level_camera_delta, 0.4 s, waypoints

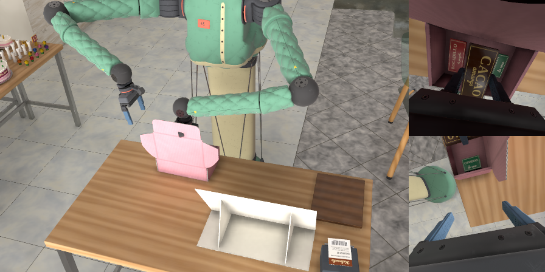R -376 1100 1628, 16 99 -6, -34 0 -94, 110. L -155 1229 1544, 0 100 0, -94 0 35, 56. Base. Camera 1346, -4 61 79, 100 6 0

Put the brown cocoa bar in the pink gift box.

R500500500500500500500 L499571499500500500497 B500500500
